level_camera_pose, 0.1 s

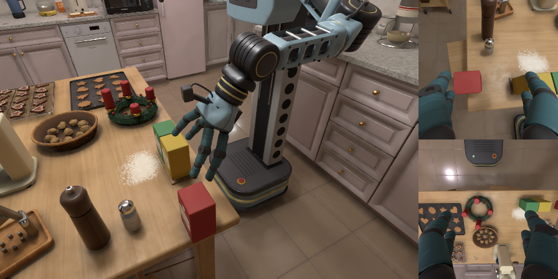R -186 84 836, 0 100 0, 44 0 -90, 112, tips 19 -66 131, 19 66 131, -19 66 131, -19 -66 131. L -44 320 378, -54 83 -17, -37 -4 93, 112, tips 19 66 131, 19 -66 131, -19 -66 131, -19 66 131. Camera 510, -2 61 79, 100 3 0
R453521459500600500544500410112t500500500i500500500m500500500r500500500 L489580344446583483463496593112t500500500i500500500m500500500r500500500

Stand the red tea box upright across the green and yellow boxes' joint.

L497586338447582477457498590112
